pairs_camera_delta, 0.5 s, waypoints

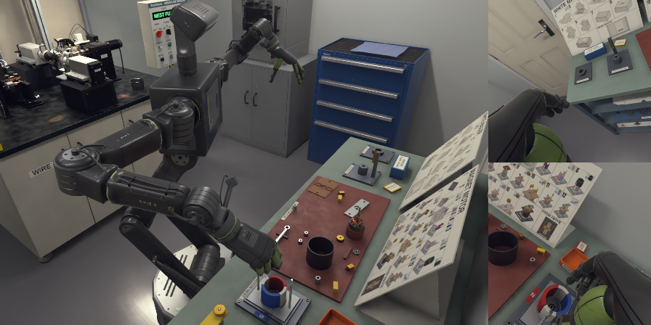R 45 233 809, 16 70 69, 91 17 -38, 35, tips 14 15 127, 17 81 128, 5 49 100, -10 40 66, -22 39 59. L 171 -338 1412, 1 85 53, -99 -7 13, 96, tips 15 12 123, 21 -106 124, 4 -106 125, -13 -107 122, -28 -104 102. Base. Camera 775, -1 -85 -53

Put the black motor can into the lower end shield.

R: position x=+0 y=+0 z=+0 grip=+61 thumb thumb_x=+1 thumb_y=-28 thumb_z=-4 index index_x=+7 index_y=+25 index_z=-3 middle middle_x=+1 middle_y=+57 middle_z=+25 ring ring_x=+0 ring_y=+0 ring_z=+0 little little_x=+0 little_y=+0 little_z=+0 | L: position x=+0 y=+0 z=+0 thumb thumb_x=+0 thumb_y=+0 thumb_z=+0 | base forward=+0 left=+0 turn_left=+0.0
